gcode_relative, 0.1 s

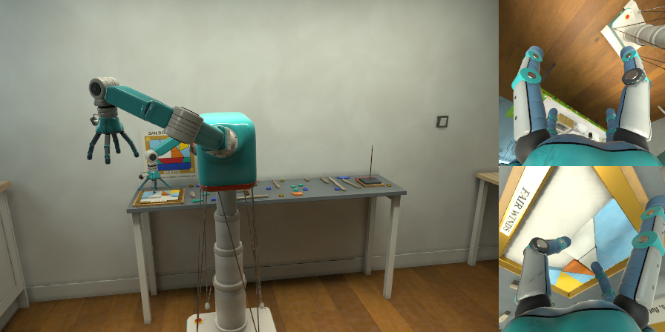R 403 -498 54, -1 -1 -100, -1 -100 1, 47, tips 0 -30 123, 95 0 110, 0 30 123, -96 0 109. L 390 428 485, 0 0 -100, 0 -100 0, 126, tips 0 73 123, 73 0 123, 0 -73 123, -73 0 123. Base. Camera 99 1590 738, -13 -96 -26, -99 14 -2

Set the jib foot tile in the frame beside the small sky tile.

T1 G91 G1 X-6.2 Y11.0 Z21.5 A0.0 B0.0 C-0.5 S47.2
